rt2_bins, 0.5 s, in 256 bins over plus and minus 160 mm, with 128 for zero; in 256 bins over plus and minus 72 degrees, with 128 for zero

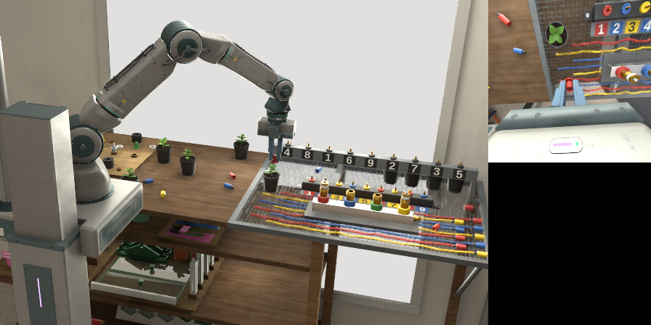R 417 -469 165, -1 0 -100, 3 -100 0, 13. Base. Camera -1418 -854 962, 89 23 -40, 27 -96 3

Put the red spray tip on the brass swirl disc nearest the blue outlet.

0 118 35 126 128 128 128 235 128 128 128
